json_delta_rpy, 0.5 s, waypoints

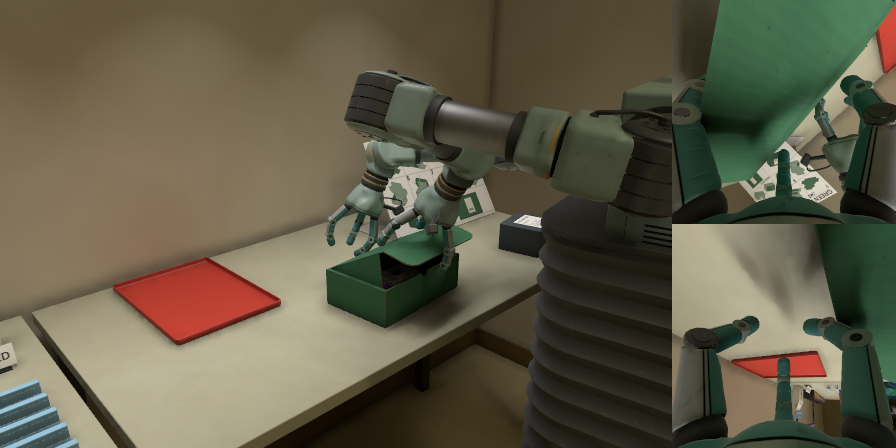R 700 -18 867, 28 28 -92, -48 87 12, 60, tips 0 -40 146, 29 17 146, -35 20 147. L 505 0 919, 51 -4 -86, 50 83 25, 137, tips 0 75 147, 69 -40 145, -65 -38 147. Base. Camera -100 970 1367, 61 -72 -33, -77 -64 -3

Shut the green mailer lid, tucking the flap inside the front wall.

{"right": {"position": {"x": -1.6, "y": 1.2, "z": -1.3}, "rotation": {"roll": 0.1, "pitch": 0.1, "yaw": 0.0}, "grip": 0.49, "thumb": {"thumb_x": 0.0, "thumb_y": 0.1, "thumb_z": 0.0}, "index": {"index_x": 14.2, "index_y": 8.0, "index_z": 1.1}, "middle": {"middle_x": -0.2, "middle_y": 0.6, "middle_z": -0.1}}, "left": {"position": {"x": 33.7, "y": -2.8, "z": -7.8}, "rotation": {"roll": 0.4, "pitch": 8.1, "yaw": -0.2}, "grip": 0.88, "thumb": {"thumb_x": 0.0, "thumb_y": -0.9, "thumb_z": 0.2}, "index": {"index_x": -11.0, "index_y": 5.9, "index_z": 4.0}, "middle": {"middle_x": -0.6, "middle_y": -0.2, "middle_z": 0.0}}, "base": {"forward": 0.0, "left": -0.1, "turn_left": 0.0}}
